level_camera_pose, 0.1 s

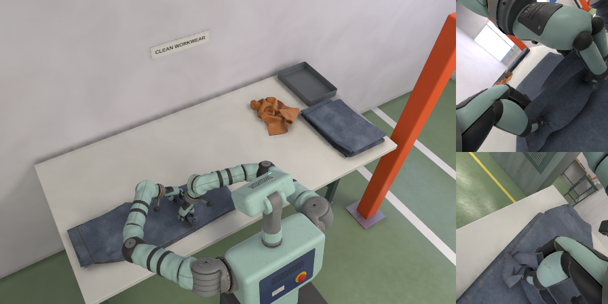R -127 1517 955, 18 98 11, -84 21 -51, 4, tips 12 32 104, 17 48 105, 3 48 104. L -183 1516 1050, 18 98 11, -83 21 -51, 4, tips 15 -32 104, 19 -48 105, 4 -49 104. Base. Camera 1554, 2 75 66, 100 -3 0
R468879489518598511416521449004t500500500i500500500m500500500 L454879512518598511417521449004t500500500i500500500m500500500 B500500500

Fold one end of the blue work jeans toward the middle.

R468879488521597513417524450000t503517493i500489496m500496498 L453879512521597512417524449000t500484493i499512495m499504498
